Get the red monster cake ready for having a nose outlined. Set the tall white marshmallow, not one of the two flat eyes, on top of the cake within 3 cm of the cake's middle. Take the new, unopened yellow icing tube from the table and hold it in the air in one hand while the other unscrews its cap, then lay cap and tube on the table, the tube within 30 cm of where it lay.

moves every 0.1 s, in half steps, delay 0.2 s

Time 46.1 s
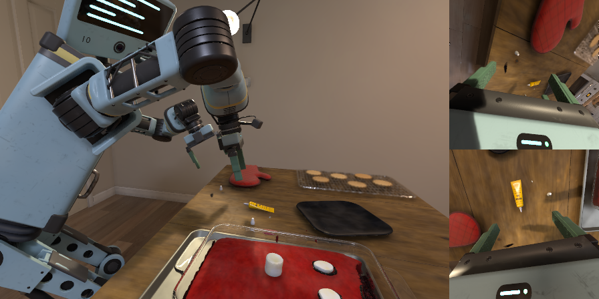C511 R518552422525597496485500401110e497477350 L494554465547588491588452498110e429532531

hold
hold
hold
hold
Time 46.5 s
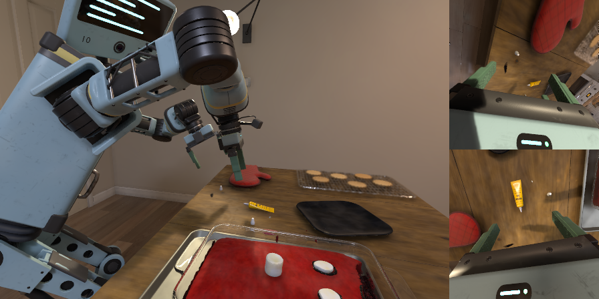C511 R518552422525597496485500401110e497477350 L494554465547588491588452498110e429532531

hold
hold
hold
hold
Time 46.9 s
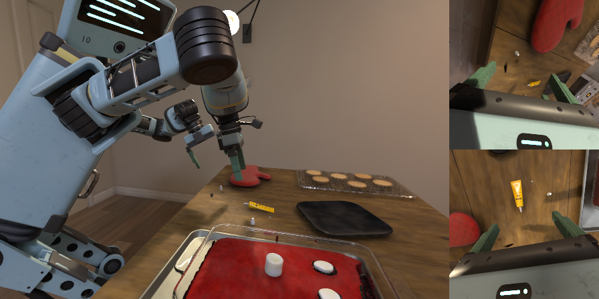C511 R518552422525597496485500401110e497477350 L494554465547588491588452498110e429532531

done
